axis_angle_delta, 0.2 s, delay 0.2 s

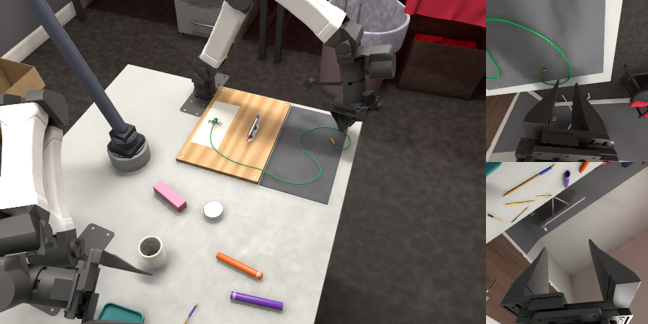R 275 -332 929, 94 32 -15, -25 90 35, 75. L 476 298 833, 33 -16 -93, 43 90 0, 28. Camera 528 -484 1573, -26 58 -77, 92 40 0

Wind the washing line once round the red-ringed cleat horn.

left position: 0.1 0.2 -0.6; rotation: 0.98 0.19 0.08 0.1
